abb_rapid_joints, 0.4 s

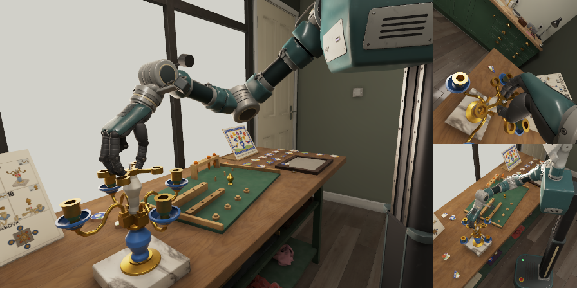R joints 48 17 -57 95 50 -69 -2, 524 111 261, 1 0 -100, 49 87 1, 23, tips 15 27 124, 23 66 125, 6 65 125, -10 43 56, -22 42 50. Torso joints 892. Base. Camera 248 553 399, 19 -96 -19, -98 -18 -4
MoveAbsJ [47.6,16.7,-57.4,94.6,49.6,-69.2,-1.5], vmax, fine, tool0;
g_MoveTo 23.3;
Set_thumb [15.0,27.0,123.8];
Set_index [23.0,65.7,125.1];
Set_middle [6.4,64.9,125.1];
Set_ring [-10.0,42.5,56.1];
Set_little [-21.8,41.9,50.5];
Set_torso [891.7];
Set_base [0.0,0.0,0.0];

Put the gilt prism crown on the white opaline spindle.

MoveAbsJ [47.5,16.8,-57.4,94.8,49.5,-69.3,-1.4], vmax, fine, tool0;
g_MoveTo 33.9;
Set_thumb [14.9,20.7,124.0];
Set_index [23.0,72.4,125.5];
Set_middle [6.6,72.2,125.2];
Set_ring [-10.4,41.9,56.7];
Set_little [-21.6,41.5,52.0];
